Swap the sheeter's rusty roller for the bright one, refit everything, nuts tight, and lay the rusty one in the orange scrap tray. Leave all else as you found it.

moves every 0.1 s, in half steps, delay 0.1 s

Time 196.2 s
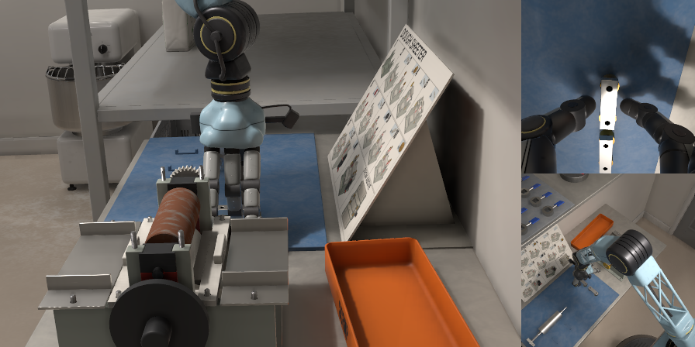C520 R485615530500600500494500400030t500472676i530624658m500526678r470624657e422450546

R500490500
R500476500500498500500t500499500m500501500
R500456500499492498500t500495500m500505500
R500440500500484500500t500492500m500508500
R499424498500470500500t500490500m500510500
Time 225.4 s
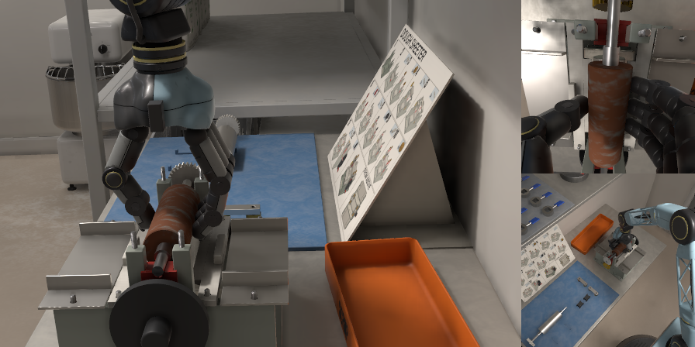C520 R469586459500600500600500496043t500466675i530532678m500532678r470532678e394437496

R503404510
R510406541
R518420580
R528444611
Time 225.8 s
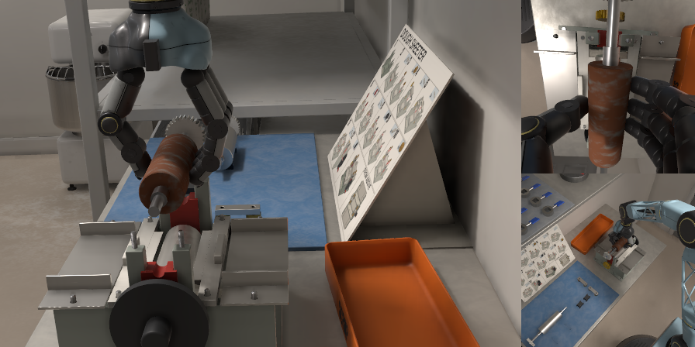C520 R470569462500600500600500496043t500466675i530532678m500532678r470532678e387430502

R531468624
R531486629
R531492629
R530496630
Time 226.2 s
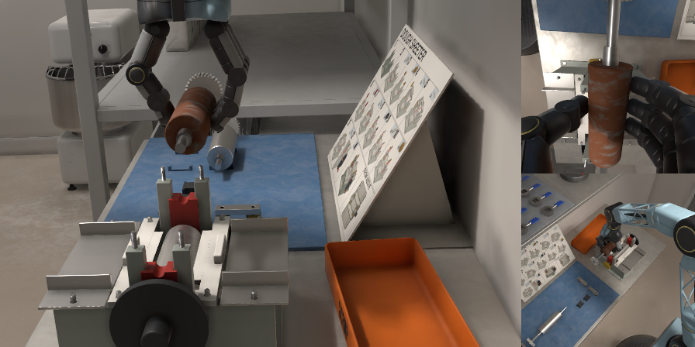C520 R476562487500600500600500496043t500466675i530532678m500532678r470532678e386425515

R530500630
R531506629e523506538
R532514626
R532524623
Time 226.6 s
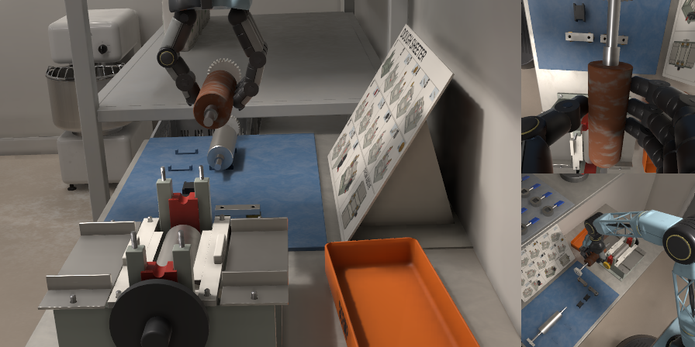C520 R482564514500600500600500496043t500466675i530532678m500532678r470532678e390425525

R532530623
R532536623
R531540619
R530546617
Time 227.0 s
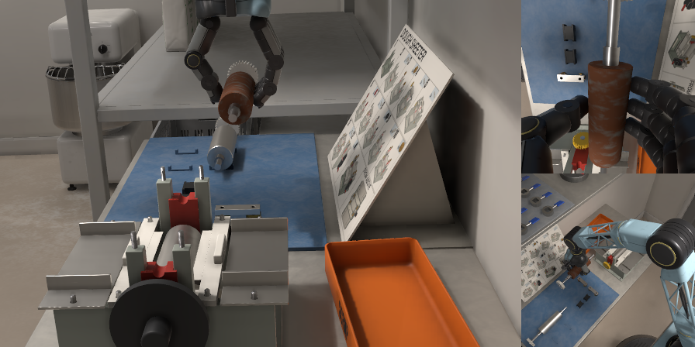C520 R489571540500600499600500496043t500466675i530532678m500532678r470532678e399429534

R531548616502500499500
R530550614
R532552613
R530552614
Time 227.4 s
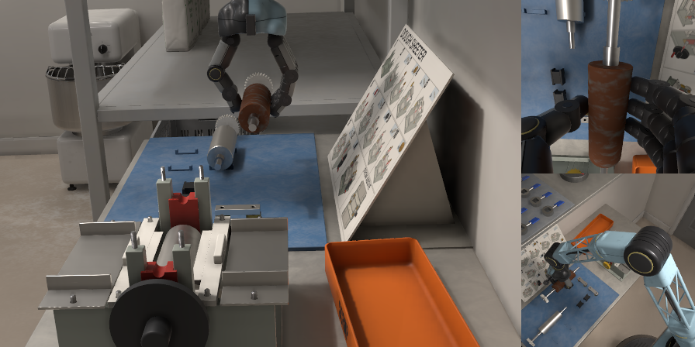C520 R495582564500600500600500496043t500466675i530532678m500532678r470532678e410437545

R530552614
R530554607
R526558597
R520562576
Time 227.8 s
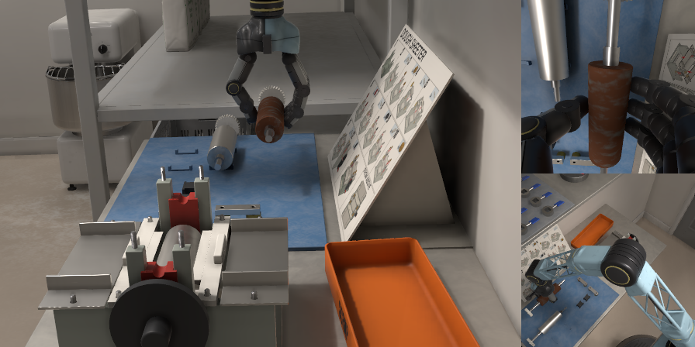C520 R502595588499600500600501496043t500466675i530533678m500532678r470532678e420449559

R515562554502500499500
R508554529
R503544510
R500526500
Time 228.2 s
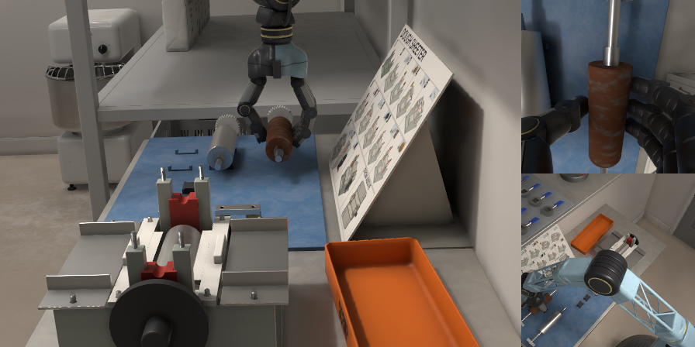C520 R505609601499600500600501496043t500466675i530533678m500532678r470532678e427461568

R500516497t500521494i500488497m500488497r500488497
Rt500507498i500496499m500496499r500496499
Rt500499500i500501500m500501500r500501500
hold
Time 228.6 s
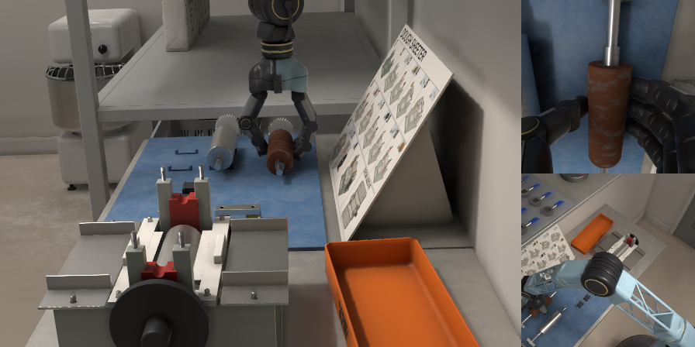C520 R505615601500600500600500496044t500465675i530533678m500533678r470532678e429464568

Ri500501500m500501500r500501500
Rt500500499i500501500m500501500r500501500
R499502498t500498500i500503500m500503500r500503500
Rt500494500i500506500m500507500r500507500
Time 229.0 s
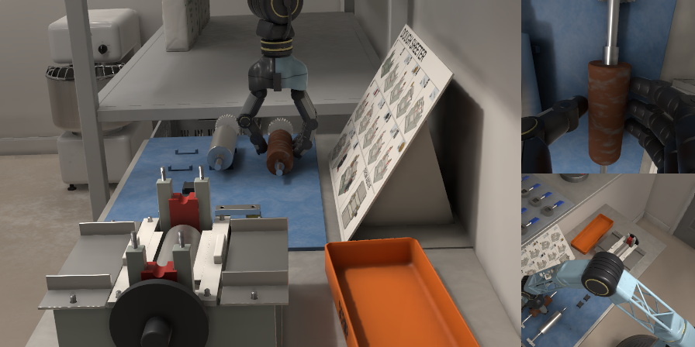C520 R505614601500600500600500496048t500463675i530534678m500534678r470534678e429463568

Rt500493500m500506500
hold
Rt500498501
hold
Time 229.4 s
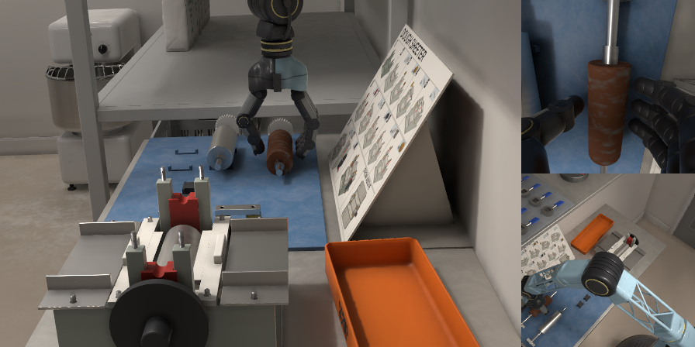C520 R505614601500600500600500496060t500457675i530540678m500540678r470541678e429463568

hold
Rt500501500
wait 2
R500490500
R500478500
R499464498
R497452500t500498500i500502500m500501500r500501500
